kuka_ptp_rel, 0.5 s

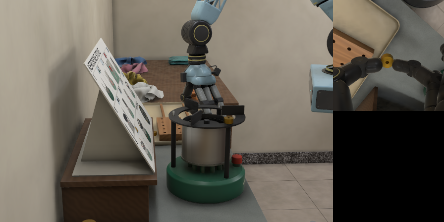R joints 11 30 28 128 -23 29 -105, 536 125 909, -5 4 -100, -76 64 6, 16, tips 0 -23 158, 30 100 174, 0 17 160, -30 100 174. Torso joints 523. Base. Camera 241 1598 1369, 25 -92 -29, -96 -27 0

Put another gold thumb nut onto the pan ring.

PTP_REL {A1 -4.61, A2 -9.01, A3 5.15, A4 -6.54, A5 10.68, A6 13.26, A7 11.70}
GRIP(1.2)
SET_index({index_x 0.0, index_y -1.3, index_z 0.3})
SET_ring({ring_x 0.0, ring_y -2.1, ring_z 0.9})
